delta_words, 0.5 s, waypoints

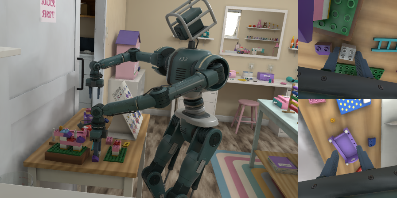R -329 485 1894, 1 100 1, 100 0 -5, 42. L -208 614 1321, 0 100 0, 11 0 99, 37. Base. Camera 638, 2 24 97, 100 -8 0

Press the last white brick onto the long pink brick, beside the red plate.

R right 0 L tipaway 0 close 37 B500500501
